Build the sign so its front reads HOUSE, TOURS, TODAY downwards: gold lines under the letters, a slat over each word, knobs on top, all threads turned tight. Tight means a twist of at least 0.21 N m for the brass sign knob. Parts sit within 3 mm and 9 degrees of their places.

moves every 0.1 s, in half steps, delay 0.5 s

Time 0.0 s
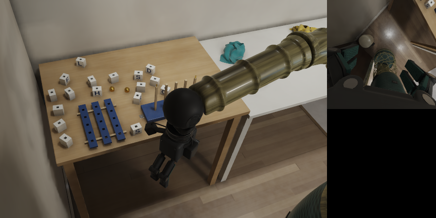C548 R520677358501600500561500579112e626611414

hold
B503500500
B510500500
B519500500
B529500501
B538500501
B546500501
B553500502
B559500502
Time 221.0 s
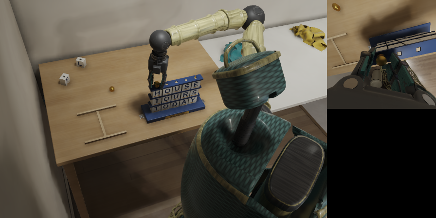C548 R510740505500600500600500502040e615686562

R498498499500400500500
R498500499501398498500e492516504
R498500499501400498500
R499500497500402500500e495514504
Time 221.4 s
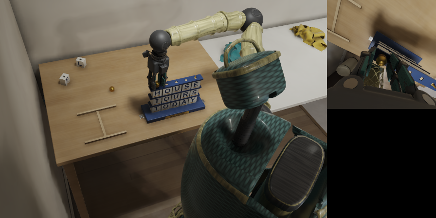C548 R510740505500600500570500571040e615690563

R499498497500400500500
R501498498502400501500e499516504
R500498500502402501500
R500500500500400500500e493518503
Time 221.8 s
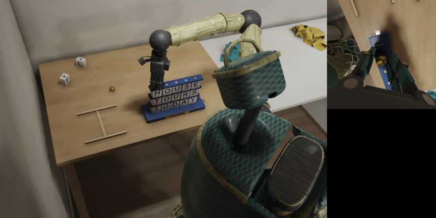C548 R510740505500600500501500600040e614693564

R498498499500400500500
R498500499501400498500
R500498500502400501500e498514503
R501498498502400501500
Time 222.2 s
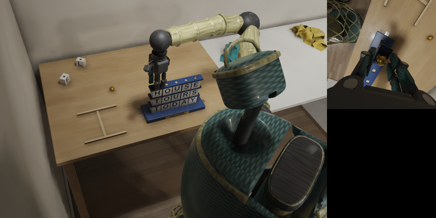C548 R510740505500600500432500573040e613696565

R501500498500400500500e495518504
R498500499501400498500
R498500499500400500500e492516502
R499498497500400500500
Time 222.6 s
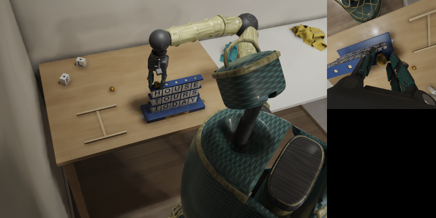C548 R509739505500600500400500505040e612699566

R501498498500400500500
R500498500502400501500e496514502
R500500500502400501500
R498500499500420500474
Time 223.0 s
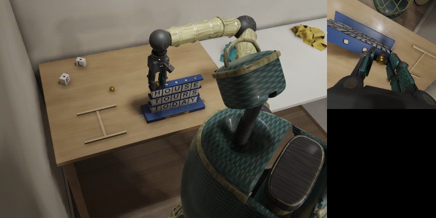C548 R509739505500600500424500435040e611702566

R498498499500462500500
R499500497500510500500e496504499
R500500500500560500500e498500499
R500500500500592500500
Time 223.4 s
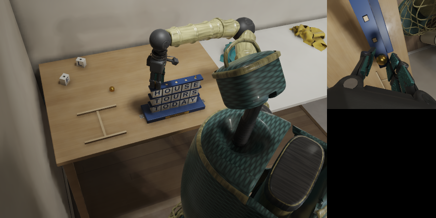C548 R510739505500600500491500400040e611705567

R500500500500600500500
R500500500498604499500e502488497
R500500500498602499500
R500500500500600500500e504488498
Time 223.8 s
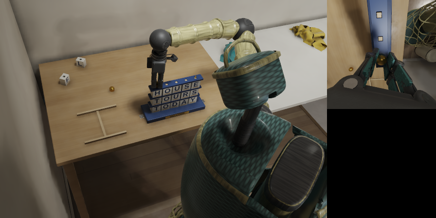C548 R510739505500600500488500401024e610705567

R500500500500600500500
R500500500500600500500e504488498
R500500500500600500500
R500500500500602500500e502488497
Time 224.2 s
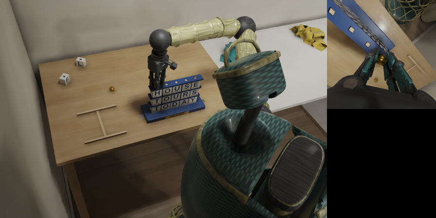C548 R510739505500600500416500446024e611701566

R500500500500602500500
R500500500500600500500
R500500500500602500500e504490498
R500500500500602500500
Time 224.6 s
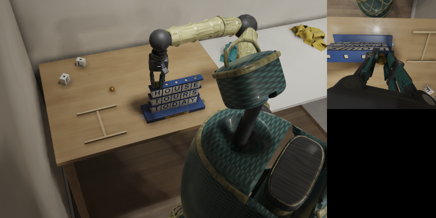C548 R510739505500600500400500510024e612698566

R500500500500600500500
R500500500500600500500e507486497
R500500500500600500500
R500500500499602502500e505488496
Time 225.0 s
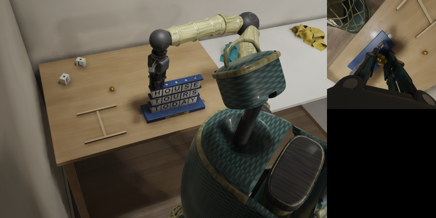C548 R510739505500600500436500577024e613695565

R500500500499602502500
R500500500498600499500e504490498
R500500500498600499500
R500500500499602502500
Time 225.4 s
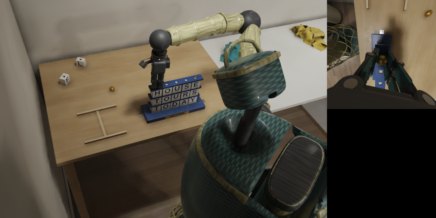C548 R510739505500600500507500600024e614692564

R500500500500602500500e505486496
R500500500500600500500
R500500500500600500500e503486495
R500500500500602500500
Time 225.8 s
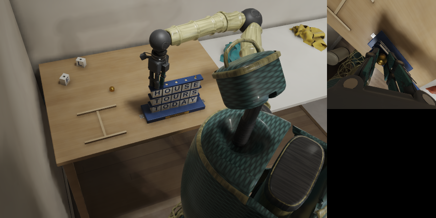C548 R510739505500600500575500566024e615689563

R500500500500598500500e503484495
R500500500500566500500
R500500500500526500500
hold
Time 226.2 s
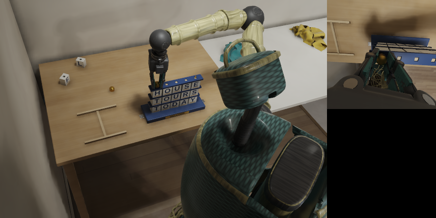C548 R510739505500600500599500485024e615685562

hold
R500500500500456500516
R500500500500414500500e498518506
R500500500500400500500
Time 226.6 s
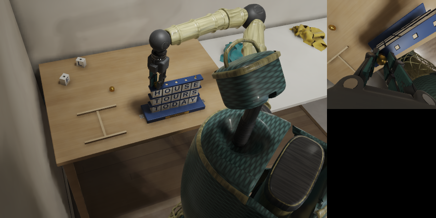C548 R510739505500600500585500448024e616683561

R498500499500400500500e498516506
R499498497500398500500
R499500497500398500500e497516505
R498500499500398500500e495520507
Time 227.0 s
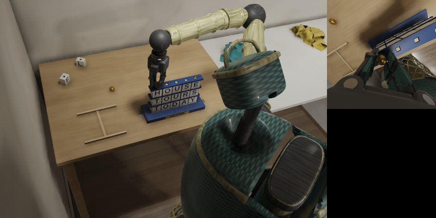C548 R510739505500600500597500478039e616684562

R499500502502400501500
R500500500502400501500e497518505
R499500497501398498500
R499500497501398498500e494516505
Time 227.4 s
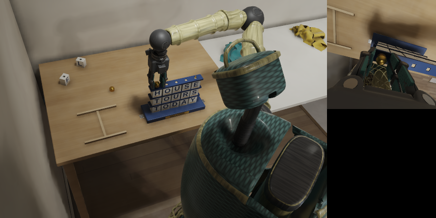C548 R510739505500600500585500552040e615688563

R498500499500400500500
R500500500500400500500e499514504
R501498498500400500500e497518505
R499500497502398501500
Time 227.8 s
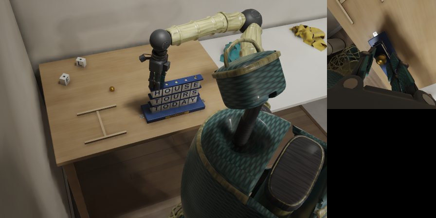C548 R510739505500600500524500597040e614691564

R498500499502398501500e493516503
R500498500500398500500
R500500500500400500500
R498500499502400501500e495516504
